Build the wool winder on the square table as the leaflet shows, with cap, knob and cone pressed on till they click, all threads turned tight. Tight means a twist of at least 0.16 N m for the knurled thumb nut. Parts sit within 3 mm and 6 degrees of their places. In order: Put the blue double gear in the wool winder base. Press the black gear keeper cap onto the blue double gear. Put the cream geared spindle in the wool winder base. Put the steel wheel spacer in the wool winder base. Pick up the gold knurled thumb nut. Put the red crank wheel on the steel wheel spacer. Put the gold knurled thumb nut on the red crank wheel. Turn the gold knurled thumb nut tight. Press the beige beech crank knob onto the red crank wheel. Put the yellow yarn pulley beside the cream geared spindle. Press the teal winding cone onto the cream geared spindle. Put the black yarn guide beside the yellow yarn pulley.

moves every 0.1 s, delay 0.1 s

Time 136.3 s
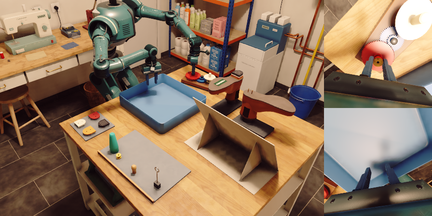C537 R486716606500600500406500465041e424667565 L555724652500600500476500403026e519652717

L500500501500548500500
L500499500501530500500
L500499500501511500500
hold
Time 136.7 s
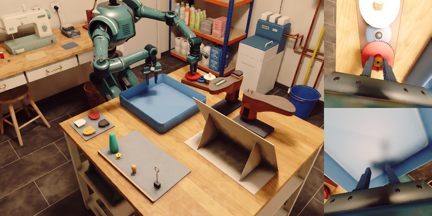C537 R487716606500600500406500465041e424667565 L555724652500600500428500430026e519653717

L500499500500500500500
L500499500500500500511
hold
L500500500
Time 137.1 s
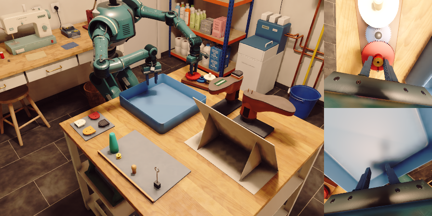C537 R486716606500600500406500465041e424667565 L555724653500600500428500431036e519653717

hold
L500501500500496500500
L499500500500478500500
L499500500500459500500
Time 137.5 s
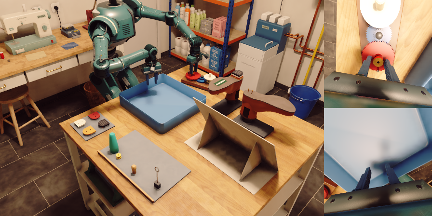C537 R486716606500600500406500465041e424667565 L555724653500600500433500426037e519653717

L500500500500450500500e500496498
L501500500500448500500
L501499500500448499500
L500500500500448499500
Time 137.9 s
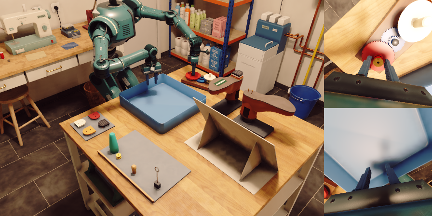C537 R486716606500600500406500465041e424668565 L555724653500600500501500400037e519652716

L499500500500448500500
L500500500500448500500
L500500500500449500500
L500500500500449500500
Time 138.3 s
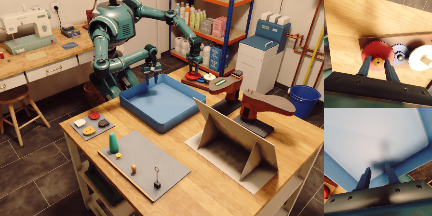C537 R486716606500600500406500465041e424668565 L555724653500600501571500430037e519651716

L500500500500448499500
L500500500500448499500
L500500500500448500500
L500500500500448500500
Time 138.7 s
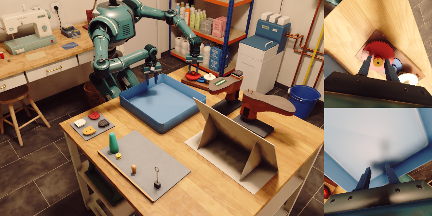C537 R486716606500600500406500465041e424668565 L555724653500600500600500501037e519651716

L500500500500448500500e499493498
L500499500500448499500
L500499500500448499500
L500501500500448500500
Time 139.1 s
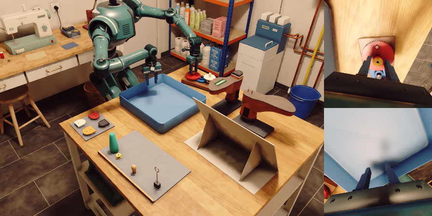C537 R486716606500600500406500465041e424667565 L555724653500600500570499571037e518648715

L501500500500448500500
L500500500500449500500
L500500500500449500500
L500500500500448500500
